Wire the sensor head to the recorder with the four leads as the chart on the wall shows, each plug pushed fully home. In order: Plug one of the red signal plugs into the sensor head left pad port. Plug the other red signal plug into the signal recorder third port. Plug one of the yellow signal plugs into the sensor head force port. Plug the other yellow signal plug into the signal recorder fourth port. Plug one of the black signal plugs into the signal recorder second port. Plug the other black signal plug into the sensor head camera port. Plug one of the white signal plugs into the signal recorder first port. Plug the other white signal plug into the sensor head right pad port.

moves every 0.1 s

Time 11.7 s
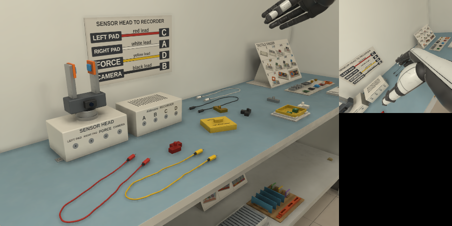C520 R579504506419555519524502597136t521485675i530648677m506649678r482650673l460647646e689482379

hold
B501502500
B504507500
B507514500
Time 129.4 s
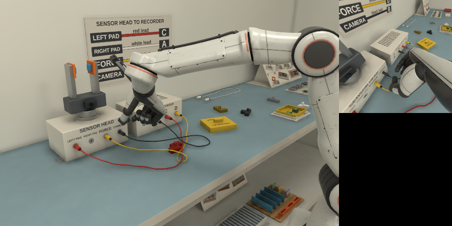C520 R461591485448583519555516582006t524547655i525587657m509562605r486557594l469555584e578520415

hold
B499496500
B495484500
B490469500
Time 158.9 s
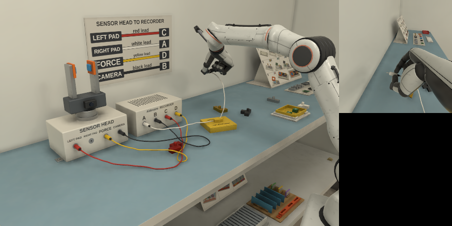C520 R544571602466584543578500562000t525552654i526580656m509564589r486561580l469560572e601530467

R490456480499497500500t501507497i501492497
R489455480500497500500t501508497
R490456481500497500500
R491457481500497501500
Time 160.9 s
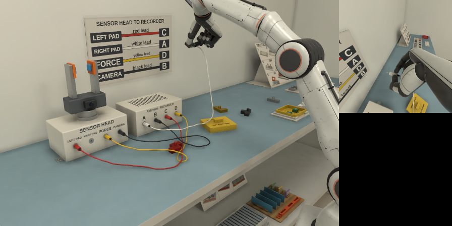C520 R520538571463584540573500568000t525551655i526580657m509563591r486560580l469559573e585530450

B510561500
B510565500
B511564500
Rt500504498r500500501l501500501 B511564499
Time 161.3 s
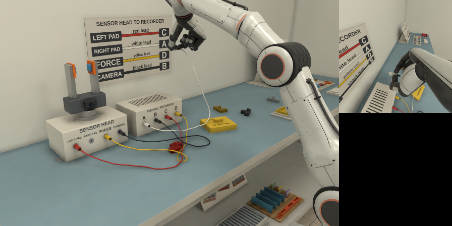C520 R501538549463584540573500568000t525551655i526580657m509563591r486560580l469559573e566530429

B510561499
B510557500
B509550500
B507542500
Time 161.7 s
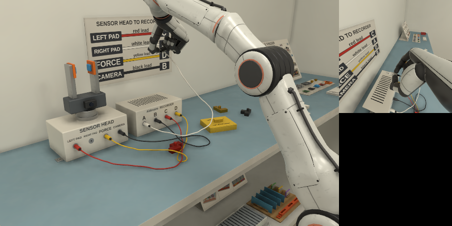C520 R485538531463584540574500568000t524551654i526580657m509563591r486560582l469559574e549530410

B505534500
B504524500
B503513500
hold
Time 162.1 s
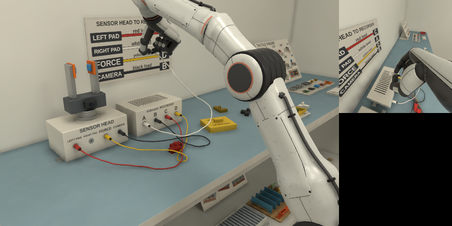C520 R479538524463584540574500567000t524551654i526580657m509563591r486560582l469559574e542530401

hold
hold
hold
hold
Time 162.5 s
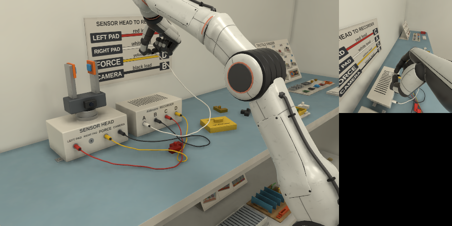C520 R479538525463584540574500568000t524552654i526580657m509563591r486560582l469559574e542530401

hold
R498504493
R494510487
R490516481
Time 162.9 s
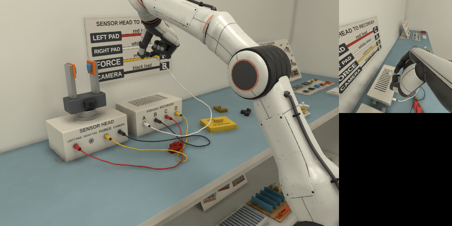C520 R477541521463584540574500568000t524552654i526580657m509563591r486560582l469559574e543528399

R488521476499501500500t501503499
R485526470499501501500t501504498
R482528467499501501500t501505498i500495498m500501499r500500499l500500499
R482530465t501503499i500497499
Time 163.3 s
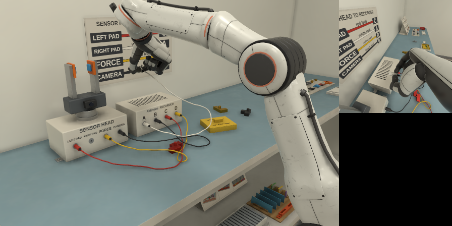C520 R470553508463584540575502567000t525552654i526580657m509564591r486560581l469559574e546523389

R482531466498501501500t501504498i500496498
R482532465t501503499r500501499
R482530466498501501500t501504498
R481532465t501503499
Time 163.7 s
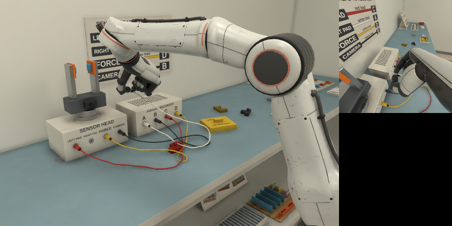C520 R461568493462584539576504565000t525552654i526580657m509564590r486561580l469559573e547521383

R482531466498501500500t501504498
R482531465498502501500t501503499
R482531466t501504498
R481532466498501501500
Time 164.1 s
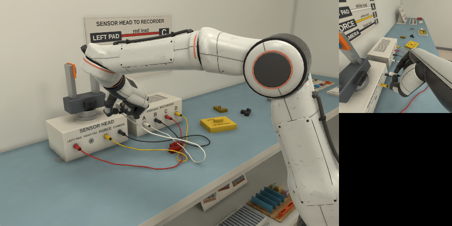C520 R452582478462584539577506563000t525551654i526580657m509564590r486561580l469559573e545521379

R482532467
R482532472498500501500t501505498i501495498
R482530479498500501500l501501500
R483528488t501506497i501494497m500500499
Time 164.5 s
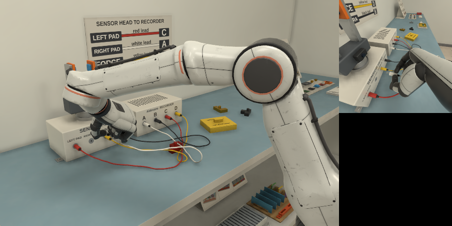C520 R444596467461584538578508562000t525552654i526580657m509564590r486561580l469559573e539523378

R484525496498500501500t501505498r499500499l501501499
R487521503t501506498
R490517507t501507497i501493497
R494511508500500500500t501508497
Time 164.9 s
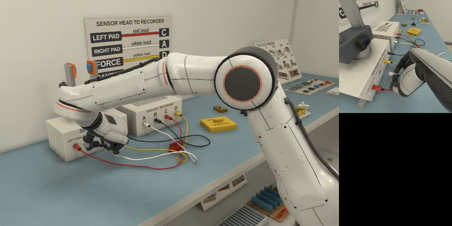C520 R438606468461584537578509562000t525552654i526580657m509564589r485561580l469560572e532527380

R496507506
R498503503t501507497
Rt501504498i501496498r500501499
Rr500501500l500499501
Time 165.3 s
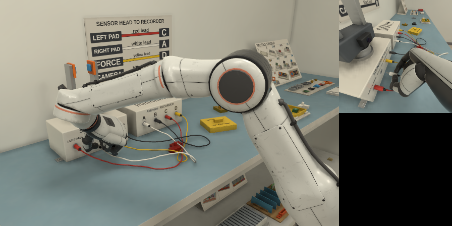C520 R437607469461584537578508562000t525552654i526580657m509564589r485561579l469560572e530528382

R502499500m500500501r500500501
hold
Rm500499502r500499501l501500501
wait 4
R501499501
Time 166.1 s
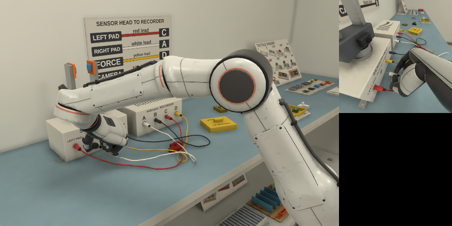C520 R437607469461584537578508562000t525552654i526580657m509563591r486560581l469559573e530528382

hold
hold
hold
R498499503500501500500
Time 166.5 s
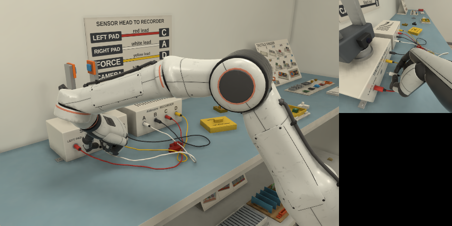C520 R437607470461584538578508562000t525552654i526580657m509563591r486560581l469559573e530528382

R495500505500502500500
R494500507
R495499507500501500500t500504499
R496499506
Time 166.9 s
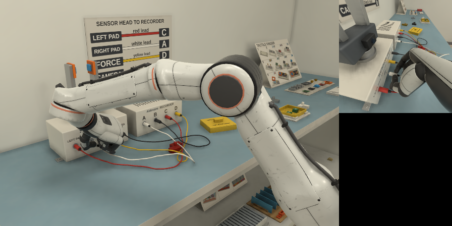C520 R434607473463585538580508560000t525552654i526580657m509563591r486560581l469559573e527531384

R497499504
R498499503
R499499502
R499498501
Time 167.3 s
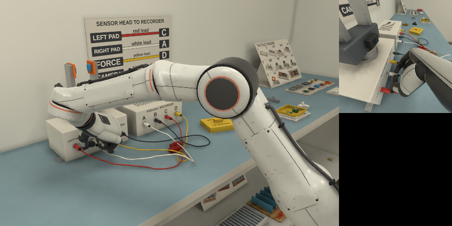C520 R433607474463585538580508560000t524551655i526580657m509563591r486560581l469559573e525532385

R499498501
R500499501
Rt502505498i501495498m500501499
Rt502506497i501494497r500501499l501500499
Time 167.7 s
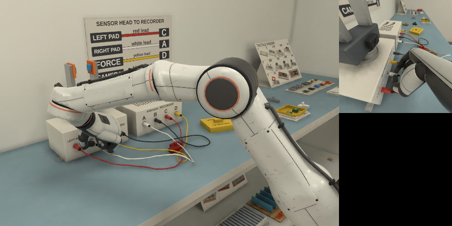C520 R433607474463584538580508560000t524552655i526580657m509563591r486560581l469559573e525532385

Rt502507497
Rt502508497i501493497m500500499
Ri501492496r500500499
hold
Rt502508496
Rt502511495i502490495
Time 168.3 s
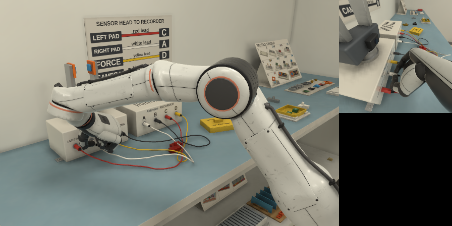C520 R432607474462584538580508560000t524552654i526580656m509564589r486561580l469559572e525532385

R500499501t503518491i503484491m500500501r500500501l500500501
Rt504523488i505479487
R499499502500499501500r499500500
R499499503i505478487m500500499l501500499
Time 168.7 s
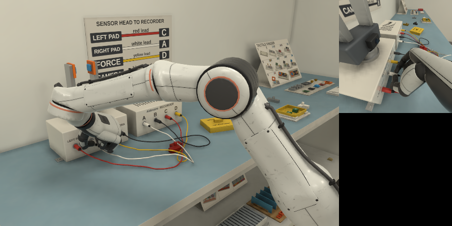C520 R432607474462584538579509561000t524553654i526580656m509564590r486561581l469559573e525532385

R499499504500499500500
R499499503t504523487r500501499
R498498504500499500500
R497499505500498500500
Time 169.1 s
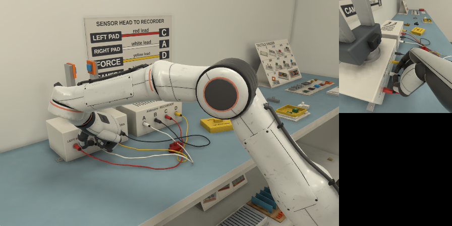C520 R431607475462584537579509561000t524553654i526580657m509564589r485561580l469559572e525533385

R496499506
R495499507
R494499508
R495499506
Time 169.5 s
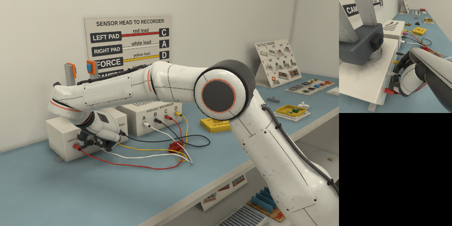C520 R430607476461585537578509562000t522553654i526580657m509564589r486561580l469559572e524534386

R495499506
R495499506
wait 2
R499499502
R502499499
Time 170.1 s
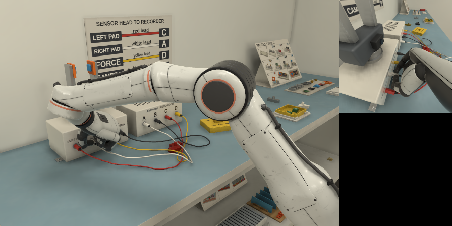C520 R430607477461584537578509562000t521553654i526580657m509564589r486561580l469559572e524534386

R503499498
R503499498
R502499498t505521489i505479487r500500499l500501500
Rt504519490i504481489m500501499
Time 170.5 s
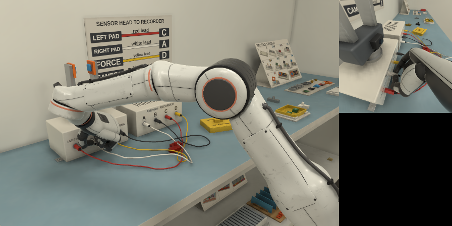C520 R430607476461584537578509562000t523553654i526580657m509564589r486561580l469559572e524533386

Ri504481488
Rt504521488i504479486
Rt505522488i505478486
R501498500m500500501
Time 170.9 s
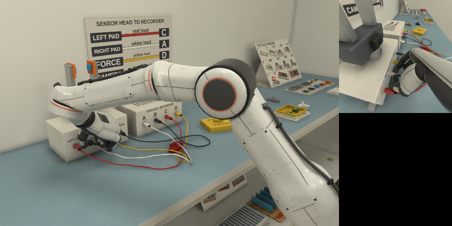C520 R431607476461584537578509562000t523553654i527580657m509565588r486561579l468560572e524533386

R500498500t503517491i502483490
Rt502506497i502494497m500499500
Rt501499500i501500500m500500499
R501499500t501498500i501501500
Ri501502500
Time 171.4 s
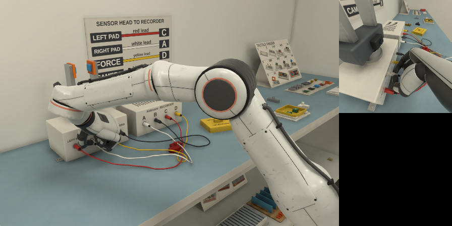C520 R430607476461584537578509562000t523551654i527581658m509564588r486561579l468560572e524533386

Rt500498500i500502500
Rt500495500i500505500m500499503r500499502l500499502
Rt501495500i499505499m500498509l501496504
Rt501495500i499503499m500498512r500497508l502495506
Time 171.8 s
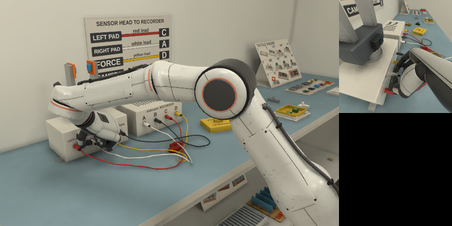C520 R430607476461584537578509562006t524547654i527586657m509563594r486560581l469557575e524533386

Rt501496500m500498511r500498505l501499506
Ri499500500m500500508r500498509l501500504
Rm500500505r500499507l501500503
Rt500499501i499499500r500499506l501500502
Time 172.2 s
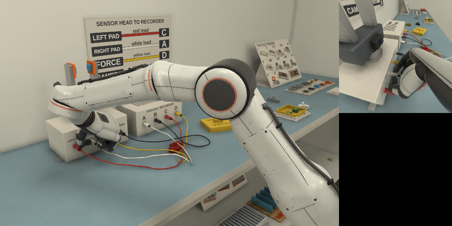C520 R430607476461584537578509562008t525545654i525586656m509562604r486557591l470556580e524533386

Rm500500502r500500503l500500502
Rt500500501l500500503
R501498499t500501501r500500501
R505492495l501500502
R510483490t499501500l501500501
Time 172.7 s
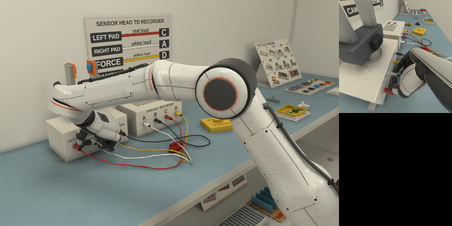C520 R431606475461584537578509562007t525545655i525586657m509562605r486557594l469556584e525532385

R515475485t499502500
R518471481t500498499i500503500
R521468477t500492500i499509500
R523467475t499487500i498514500
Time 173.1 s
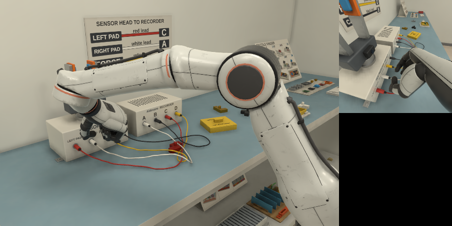C520 R439594467460584537577509563010t525544655i525589657m509562605r486557594l470555584e535525379

R525468474t497485506i497515506
R527469472
R527471471t497494504i499505504
R526474472t498498502
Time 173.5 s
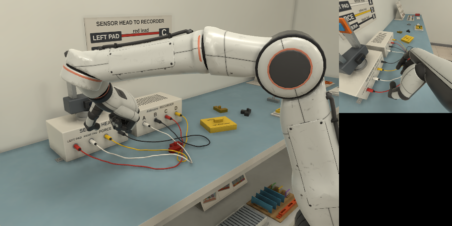C520 R450580455460584537577509563033t521529660i522604662m509562605r486557594l470555584e549518372

R524477475
R520480479
R515485484t502500499
R512490489t502500499
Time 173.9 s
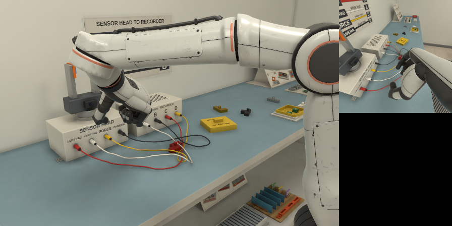C520 R458572446460584537577509563033t521528661i522604662m509562605r486557594l470555584e559516367

R507494494
hold
hold
hold
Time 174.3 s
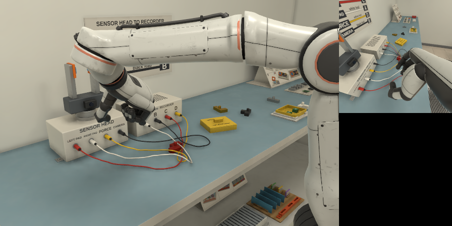C520 R460571444461584537578509562034t522528660i522604662m509562605r486557594l470555584e561515367

hold
hold
hold
hold
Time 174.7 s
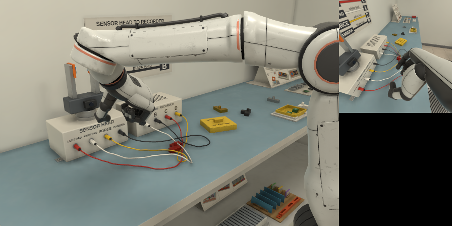C520 R460571444461584537578509562034t522528660i522604662m509562605r486557594l470555584e561515367

hold
hold
hold
hold
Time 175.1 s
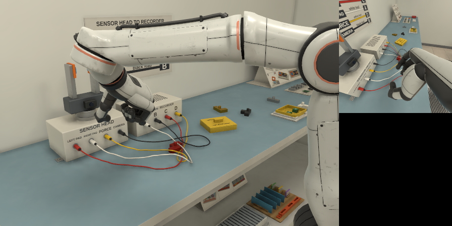C520 R460571444461584537578509562034t522528660i522604662m509562605r486557594l470555584e561515367

done
